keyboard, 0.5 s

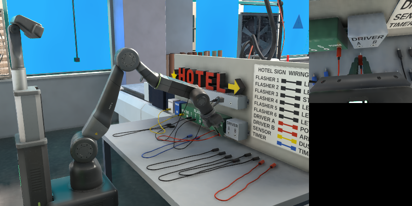R 311 454 1365, 50 83 25, 45 0 -89, 12. Base. Camera 1383, 0 21 98, 100 2 0

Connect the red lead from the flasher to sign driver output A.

> d20 w10 l1 x12
